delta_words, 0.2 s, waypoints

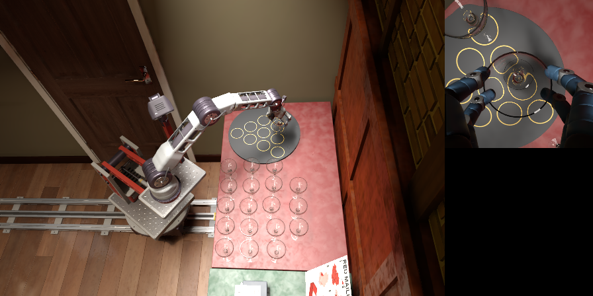R 99 1709 1330, 15 97 20, 80 0 -60, 74, tips 19 -47 146, 18 43 147, -18 40 147, -18 -44 147. Base. Camera 1852, -11 82 56, 99 13 0

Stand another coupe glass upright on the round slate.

R left 9 down 2 away 38 ccw 2 close 15t500509500i500483498m500485498r500519498 B500500500
